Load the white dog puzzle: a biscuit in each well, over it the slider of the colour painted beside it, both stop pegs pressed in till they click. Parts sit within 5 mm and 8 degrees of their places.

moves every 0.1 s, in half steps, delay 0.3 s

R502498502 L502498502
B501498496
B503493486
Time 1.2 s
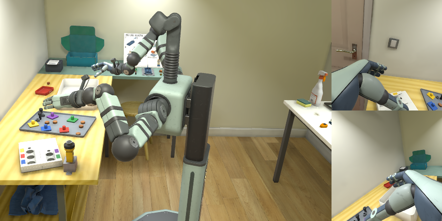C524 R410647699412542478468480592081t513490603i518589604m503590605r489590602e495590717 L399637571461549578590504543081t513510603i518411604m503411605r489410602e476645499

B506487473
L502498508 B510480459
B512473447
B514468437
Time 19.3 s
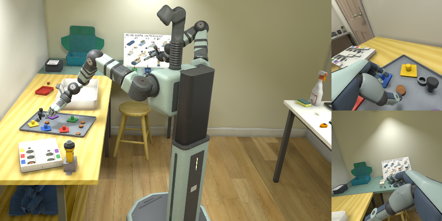C524 R478647795415542531525480595081t513490603i518589604m503590605r489590602e558590762 L350708683447584513523499597029t513489605i513432605m505463562r492466555e417621677

L501498496
hold
L501498496
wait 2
L491516502t500498500i500502500
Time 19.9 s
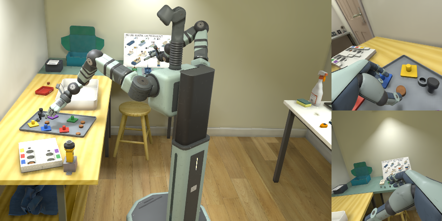C524 R478647795415542531525480595081t513490603i518589604m503590605r489590602e558590762 L350708682447584513523499597029t513489605i513432605m505463562r492466555e417621676

L482534506498500501500t500495500i500505500
L482544506i500505500
L487544503t500495500i500505500
L494534501t500495500i500505500
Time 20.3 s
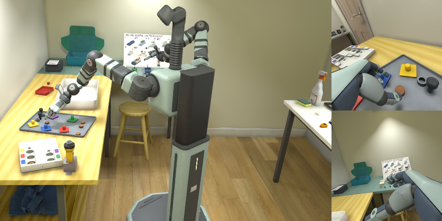C524 R478646795415542531525480595081t513490603i518589604m503590605r489590602e558590762 L348711683447584513523500597026t513488605i513434605m505463562r492466555e417625678

L498522500i500505500
L500510498t500495500i500505500
Lt500495500i500505500
Lt499495500i500505500
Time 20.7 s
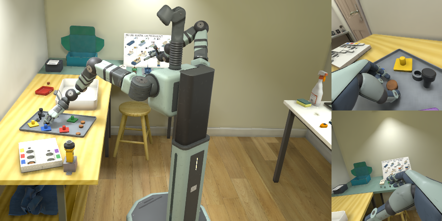C524 R478647795415542531525480595081t513490603i518589604m503590605r489590602e558590762 L346719684447584512523500597017t513482605i513440605m505463562r492466555e416633680

Lt499494500i500505500
Lt499496499i500503499
Lt499492498i501507498m500500498r500500499
Lt500488496i502511496m500500497r500500497
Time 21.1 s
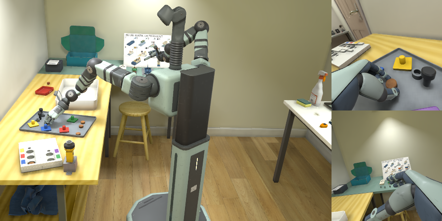C524 R479647795415542531525480595081t513490603i518589604m503590605r489590602e558590762 L346719684447584512523500597013t514479605i513444606m505463562r492466555e416633680

L503498497
L503480497t500487497i502512497m500500497
L501456494t499489498i501510498r500500498
L505434481500498500500t500493499i501506499m500500497r500500498
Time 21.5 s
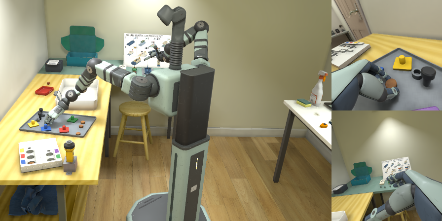C524 R478647795415542531525480595081t513490603i518589604m503590605r489590602e558590762 L346719684447584512523500597011t514478605i513446605m505463560r492466553e416633680

L508428459500494500500t500495499i500506499r500500498
L511448429500488500500m500500498r500499498
L515472405500484500500r500499499
L516492395500484500500i501506498
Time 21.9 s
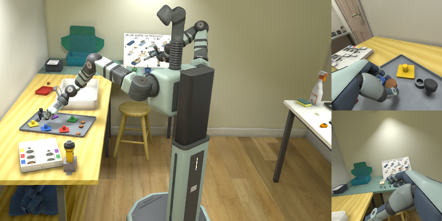C524 R478647795415542531525480595081t513490603i518589604m503590605r489590602e558590762 L346708680446584511521500598011t513478605i513445606m505463557r492466550e416623676

L517496391500482500500
L518498393500480500500
L518498395500480500500
L518498393500480500500
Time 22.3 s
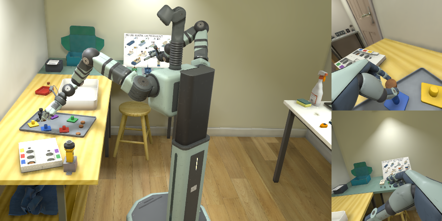C524 R478647795415542531525480595081t513490603i518589604m503590605r489590602e558590762 L349705661446584506511500599012t513478605i513445606m506463556r492465549e414617666

L516498395500480500500t502494499
L516498395500480500500
L518496395500480500500
L518496395500480500500
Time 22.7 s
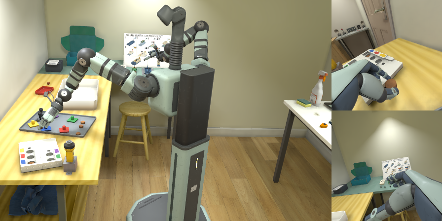C524 R478647795415542531525480595081t513490603i518589604m503590605r489590602e558590762 L352705639445584498497500600012t513478605i513445605m506463556r492465549e411614653

L518498393498482500500
L518498395498484500500
L517498399500486502500
L514500411500488502500
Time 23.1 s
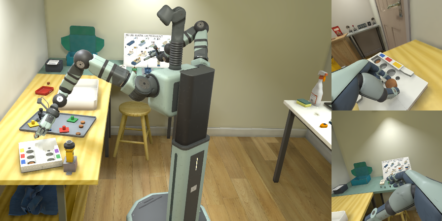C524 R478646795415542531525480595081t513490603i518589604m503590605r489590602e558590762 L355704613447584489481500598012t514478605i513445605m506463556r492465549e411612636

L512504425500490500500
L509510449
L508512467
L506508485
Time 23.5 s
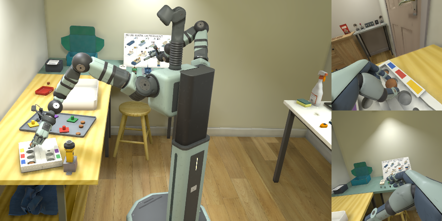C524 R478646795415542531525480595081t513490603i518589604m503590605r489590602e558590762 L358705594448584485472500596012t514478605i513445605m506463556r492465549e412613626

L503502495
Lt499493499
hold
hold
